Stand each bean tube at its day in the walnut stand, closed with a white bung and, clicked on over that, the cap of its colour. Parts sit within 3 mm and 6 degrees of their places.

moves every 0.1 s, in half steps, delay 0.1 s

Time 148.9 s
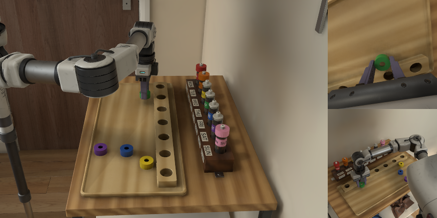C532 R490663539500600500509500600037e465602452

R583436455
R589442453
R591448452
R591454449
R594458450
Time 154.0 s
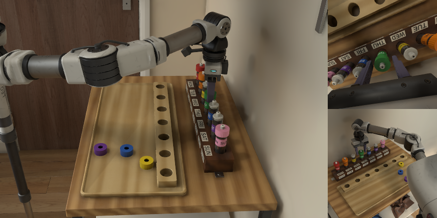C532 R542646509500600500510500600051e467598459

R482412488
R458430470
R435460452
R420494440
R414516439
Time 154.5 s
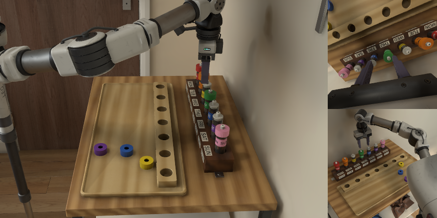C532 R533629504501600500509500600051e462589451

R415532441
R417538444
R419544443e443530418
R420548445
R422552444
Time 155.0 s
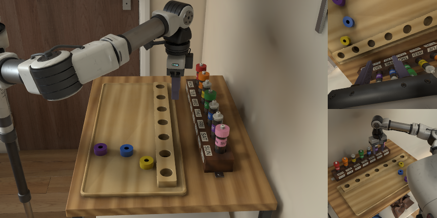C532 R512636489501600500509500600051e447592427

R421554447
R424554447
R425556449
R428558449
R433558453
